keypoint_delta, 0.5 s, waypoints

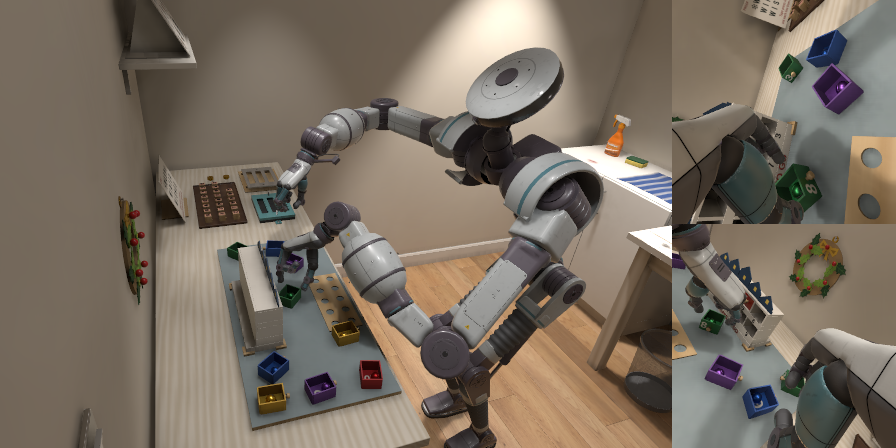R -120 757 1374, -9 99 -11, -65 -14 -74, 18, tips 24 32 133, 25 85 135, 9 55 92. L -85 838 1091, -17 91 -39, 91 -1 -41, 36, tips 22 -19 153, 22 -97 155, 8 -54 93. Base. Camera 909, 3 51 86, 100 -5 0

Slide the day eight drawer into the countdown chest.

R500500500497499497503501503t500500500i501500499m500500500 L502530501494499501503499496t500495500i500505500m500499499 B500500500
